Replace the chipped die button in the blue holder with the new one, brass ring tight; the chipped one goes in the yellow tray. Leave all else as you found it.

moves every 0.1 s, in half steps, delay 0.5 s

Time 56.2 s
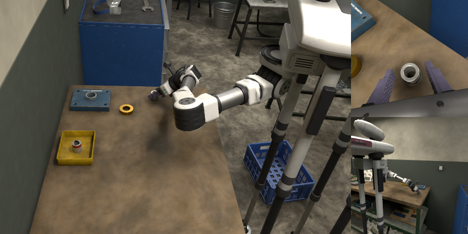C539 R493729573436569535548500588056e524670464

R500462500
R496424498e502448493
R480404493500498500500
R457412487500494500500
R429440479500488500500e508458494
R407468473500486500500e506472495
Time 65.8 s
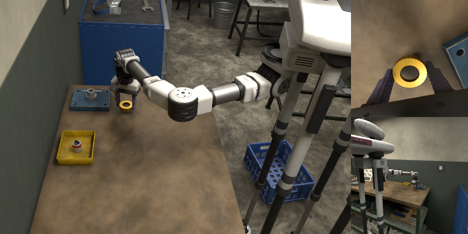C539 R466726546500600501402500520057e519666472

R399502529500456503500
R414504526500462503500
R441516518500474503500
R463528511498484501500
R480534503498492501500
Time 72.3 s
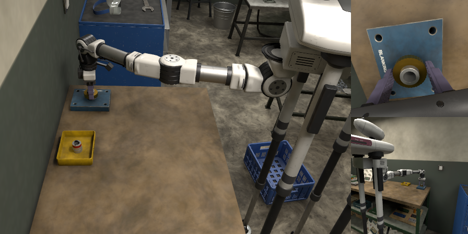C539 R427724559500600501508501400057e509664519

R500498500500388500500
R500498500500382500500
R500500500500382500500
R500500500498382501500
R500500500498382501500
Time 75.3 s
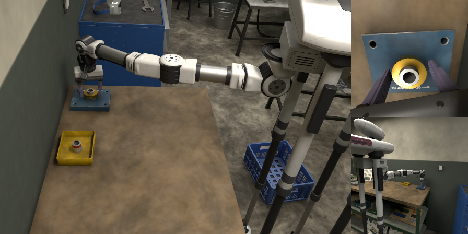C539 R427725559501600501407501464067e509665521

R500500500500500500460
R500500500500500500460
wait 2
R499500498500500500460
R499500498500500500490
R499498498500500500490
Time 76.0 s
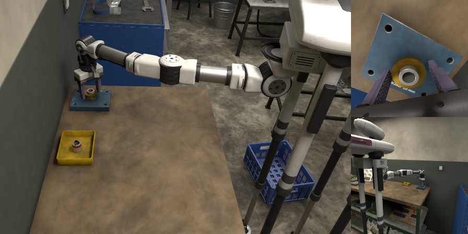C539 R427725559500600501429501429067e509665520

R499498498500500500490
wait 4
R499500498500546500500
R499500498500592500500
R499498498500616500500
R499498498502618499500
R499498498502618499500
R500498497502618499500
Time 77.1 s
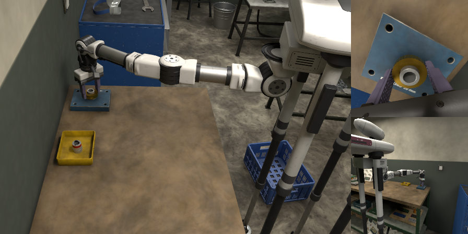C539 R427725559500600501429501429058e509665520

R500498497502616499500
R500498497502616499500
R500498497502616499500
R500498497502618499500
R500498497502618499500
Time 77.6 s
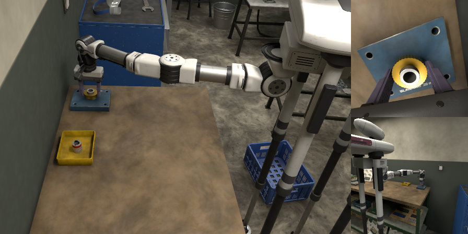C539 R427725559500600500401500515058e509665521

R500498497502616499500
R500498497502616499500
R500498497502618499500
R500498497502618499500
R500498497502616499500
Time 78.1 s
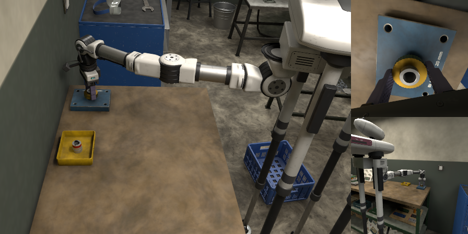C539 R427725559501600500462501593058e509665521

R500496497502616499500
R500496497503616498500
R499496496503618498500
R499496496503618498500
R499496496500616497500
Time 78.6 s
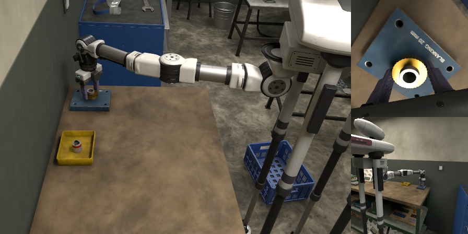C539 R427725559500600498561501579058e509665521

R499496496499616498500
R499496496499618498500
R499496496499618498500
R499496496500616500500
R498496497500616500500
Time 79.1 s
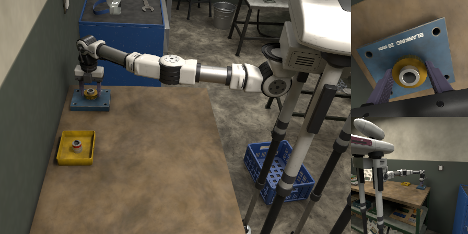C539 R427726559499600500599501488058e509665519

R498496497500616500500
R498496497500610500510
R499496498500574500500
R499496498500526500500
R499496498500464500500
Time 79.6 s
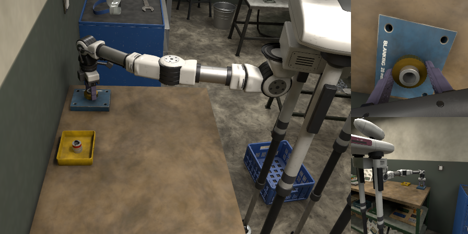C539 R427726559499600501540501408058e509665518

R499496498500414500500
R501500502500388500500
R500500500498382501500
R500500500498382501500
R500500500500382500500
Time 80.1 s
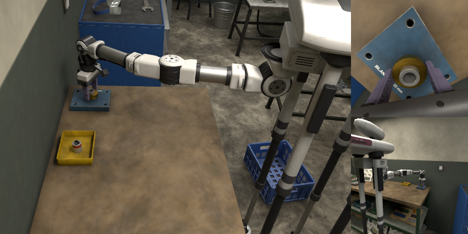C539 R427725559500600500468500405063e509665519

R501500502500382500500
R500500500500382500500
R500500500500382500500
R500500500500382500500
R500500500497382500500
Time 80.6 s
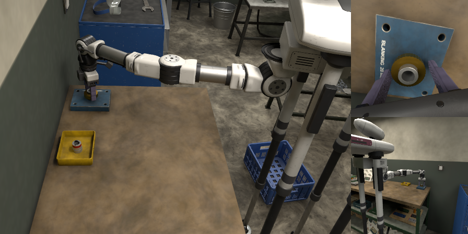C539 R427725558499600500555500417068e509664519

R500500500497382500500
R500500500498382501500
R500500500498382501500
R500500500500382500500
R500500500500382500500
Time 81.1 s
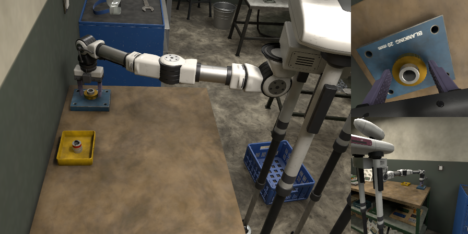C539 R427725558500600500600500506068e509664519

R502500499498382501500
R500500500498382501500
R500500500498382501500
R500500500500382500500
R500500500500384500500
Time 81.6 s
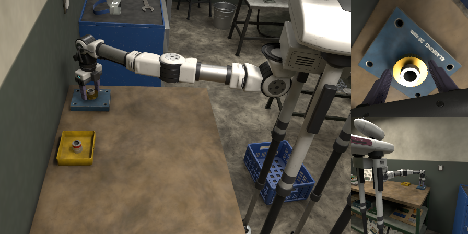C539 R427725559501600499545500589068e509664522

R500500500500384500500
R500500500498382501500
R500500500498382501500e499508498
R500500500500382500500
R500502500500382500500
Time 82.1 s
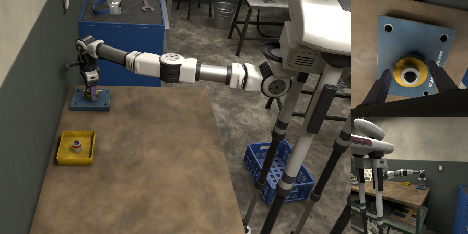C539 R427725559501600500445501583068e509664521

R500500500499382498500
R501498502499390498500
R500500500500428500500
R499500498
R500500500500496500500
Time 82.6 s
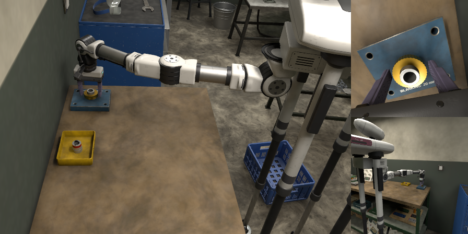C539 R427725559500600501400500495068e509665520

R501500502500500500460
R500500500500500500460
R499500498500500500460
hold
hold
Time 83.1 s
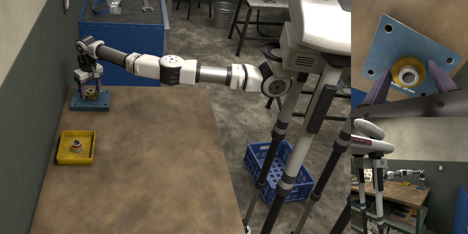C539 R427725558500600501430501429068e509665519

R499500498498500501460
R499500498498500501490
R499500498500500500490
R499500498500500500490
hold
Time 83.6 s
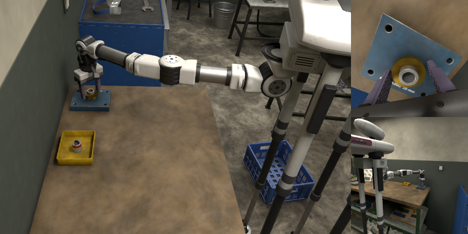C539 R427725559500600501430501429058e509665519

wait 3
R499500498500546500500
R499500498500592500500
R499500498500616500500
R499500498500618500500
R499500498502618499500
R500500497502618499500
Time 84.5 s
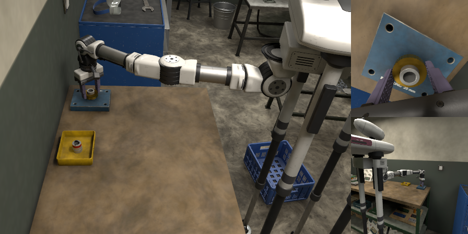C539 R427725559500600501430501429058e509665519

R500500497502616499500
R500500497502616499500
R500500497502618499500
R500500497500618500500
R500500497500616500500
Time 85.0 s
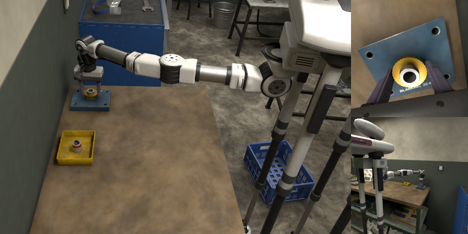C539 R427725559501600500401501514058e509665521

R500500497502616499500
R500500497502618499500
R500500497502618499500
R500500497502618499500
R500500497502616499500
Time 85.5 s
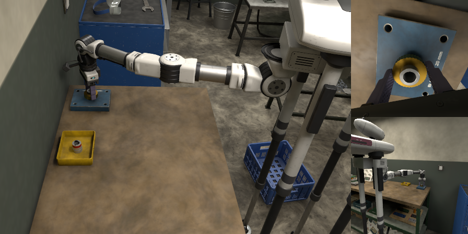C539 R427725559501600500462501592058e509665522

R500500497503616498500
R500500497503618498500
R499500496503618498500
R499500496500616497500
R499500496500616497500
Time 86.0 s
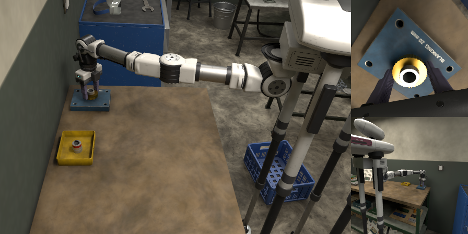C539 R427725559500600498560501580058e509665521

R499500496500618497500
R499500496500618497500
R499500496499616498500
R499500496500616500500
R498500497500618500500
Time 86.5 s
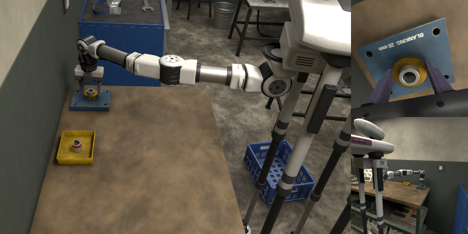C539 R427725559499600500599501488058e509665519

R498500497500618500500
R498500497500610500510
R499500498500574500500
R499500498500526500500
R499500498500462500500
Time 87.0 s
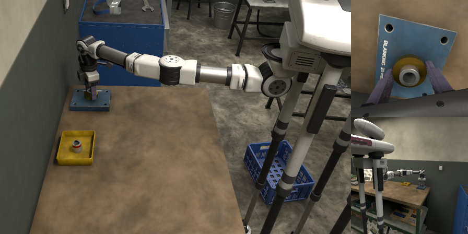C539 R427726559499600501540501409058e509665518

R500500500500412500500
R500500500498388501500
R500500500498384501500
R500500500500382500500
R500500500500382500500
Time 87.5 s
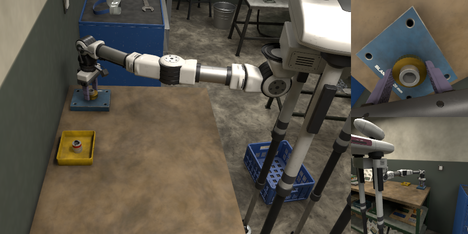C539 R427726559500600500468500405064e509665519

R501500502500382500500
R501500502498382501500
R500500500498382501500
R500500500500382500500
R500500500500382500500
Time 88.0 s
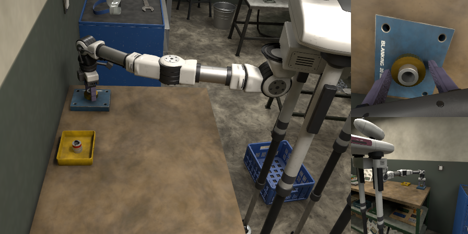C539 R427726558499600500555500417068e509665519

R500500500500382500500
R500500500498382501500
R499500498498382501500
R500500500500382500500
R500500500500382500500
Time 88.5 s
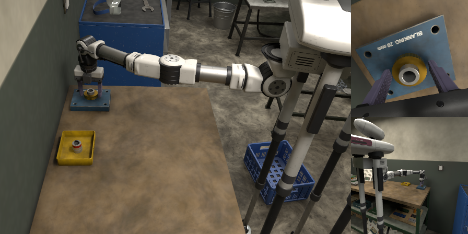C539 R427726558499600499600501506068e509665519

R500500500499382498500
R500500500497384500500
R500500500498384501500
R500500500498382501500
R500500500500382500500
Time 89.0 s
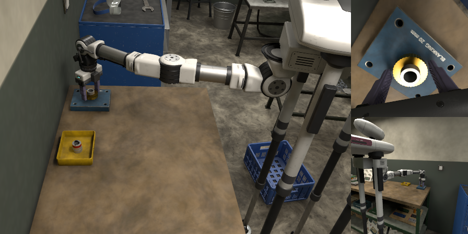C539 R427726559500600500545500590068e509665520

R501500502500382500500
R500500500500382500500
R500500500498382501500
R500500500497382500500
R500500500499382498500
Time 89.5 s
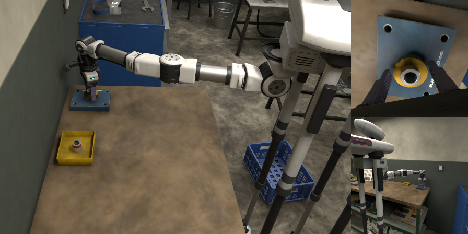C539 R427726558501600500445501584068e509665521

R500500500500382500500
R500500500500390500500
R500500500500428500500e500508497
hold
hold
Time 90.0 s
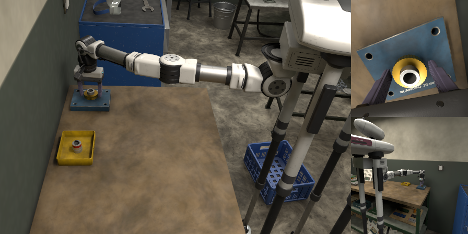C539 R427726559500600500400500494068e509665520

R500498500498500501460
R500498500500500500460
R500500500500500500460
R500502500500502500460
R499502498500500500490
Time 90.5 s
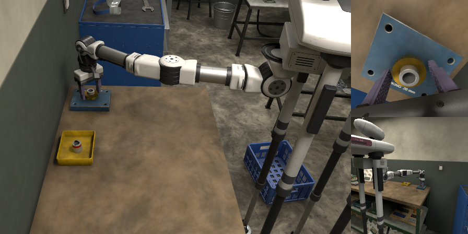C539 R427726559500600501430501429068e509666520

R499502498500500500490
R499502498498500501490
hold
hold
hold
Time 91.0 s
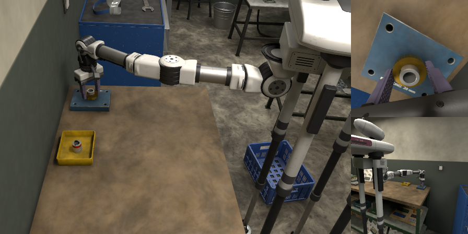C539 R427725559500600501430501429057e509665519

hold
R499502498500546500500
R499502498500592500500
R499502498500616500500
R499502498500618500500
R499502498502618499500
R500502497502616499500
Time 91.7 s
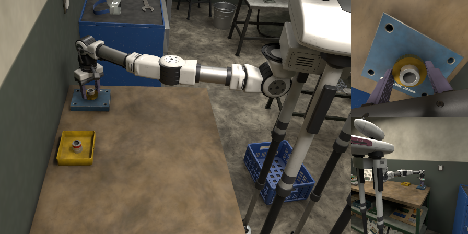C539 R427725559500600501430501429057e509665519

R500502497502616499500
R500502497502618499500
R500502497502618499500
R500502497500616500500
R500502497500616500500
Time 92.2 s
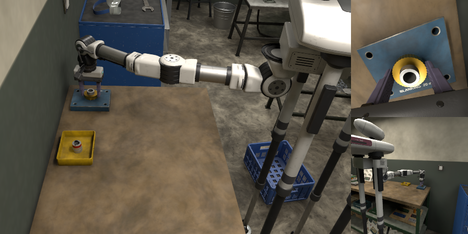C539 R427725559500600500401500514057e509665521

R500502497502618499500
R500502497502618499500
R500502497502618499500
R500502497502616499500
R500502497502616499500
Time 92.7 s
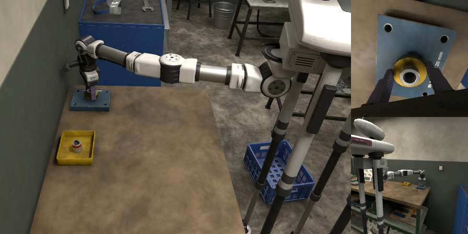C539 R427726559501600500462501592057e509665522

R500502497502618499500
R500502497502618499500
R499502496503616498500
R499502496502616496500
R499502496500618497500
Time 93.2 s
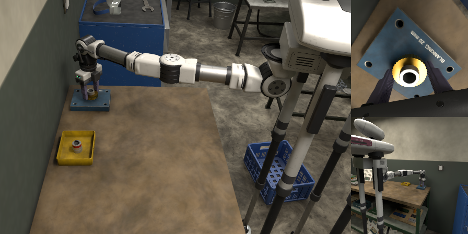C539 R427726559500600499560501580057e509665521

R499502496500618497500
R499500496502616499500
R499500496500616500500
R499500496500618500500
R498500497500618500500
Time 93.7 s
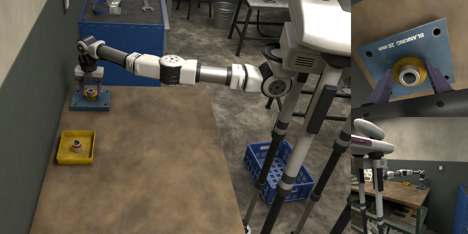C539 R427726559499600500599501489057e509665519

R498500497500616500500
R499500498501610502511
R499500498501574502500
R499500498500528500500
R499500498500466500500
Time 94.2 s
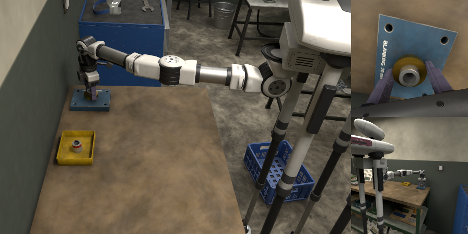C539 R427726559499600501540501408057e509665519

R500500503500418500500
R500500500500394500500
R501500502500390500500
R500500500498390501500
R500500500498390501500
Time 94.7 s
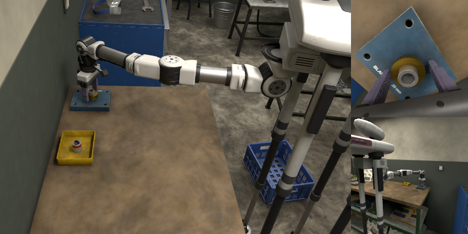C539 R427726558500600500468500405068e509665519

R500500500500388500500
R500500500500388500500
R500500500500390500500
R501500502498390501500
R500500500498390501500
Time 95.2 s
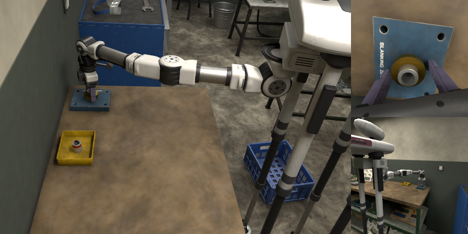C539 R427726558499600500551500414068e509665519

R500500500500390500500
R500500500500388500500
R500500500500388500500
R500500500498390501500
R499500498498390501500
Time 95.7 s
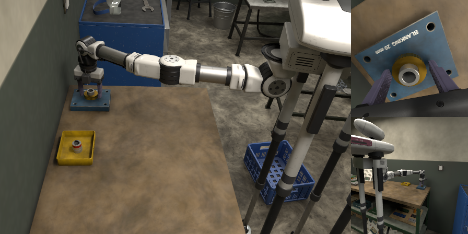C539 R427726558499600500600500494068e509665519

R500500500499390498500
R500500500500396500500
R501500502500432500500
hold
R500500500500496500500
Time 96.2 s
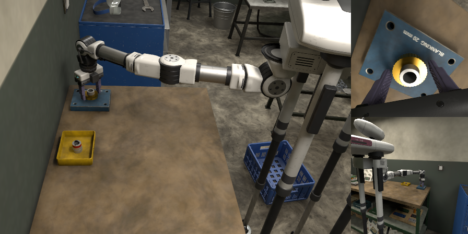C539 R427726559500600499560500580068e509665520

R500500500500500500460
R500500500500500500460
R500500500500502500460
hold
R500500500500500500460
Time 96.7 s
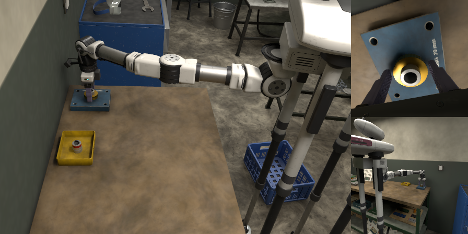C539 R427726558501600500495500600068e509665521

R500500497500498500490
R500500497500500500490
R500500497500500500490
hold
hold
hold
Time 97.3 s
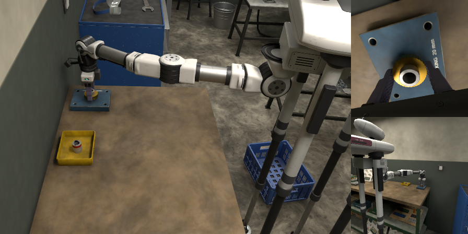C539 R427726559500600500495500600057e509665521

hold
R500500497500540500500
R500500497500580500500
R500500497500600500500
R500500497500600500500
R500500497500600500500
R500500497502602499500
R500500497502602499500
R500500497502602499500
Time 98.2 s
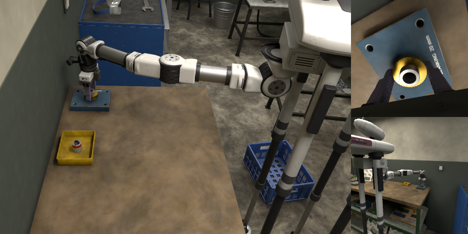C539 R427726559500600500521500598057e509665521

R500500497502600499500
R500500497502600499500
R500500497502596499500
R500500497502592499500
R500500497500590497500
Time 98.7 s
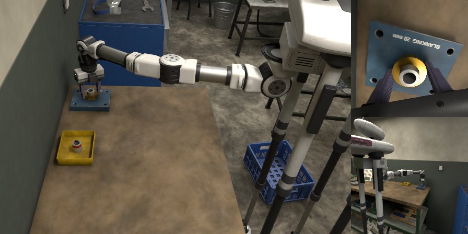C539 R427726559499600499589501545057e509665520

R500500497500588497500
R500500497500588497500
R500500497500590497500
R500500497500594500500
R502500499500590500500
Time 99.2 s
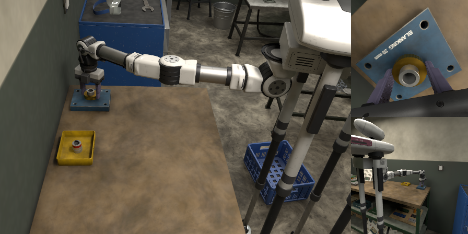C539 R427726559499600500592501462057e509665519

R502500499500558500500
R502500499499526498500
hold
hold
R502500499500506500516
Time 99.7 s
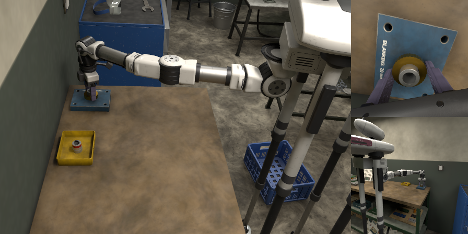C539 R427726559499600501541501409057e509665519

hold
hold
hold
R500494500500502500508
R500468500
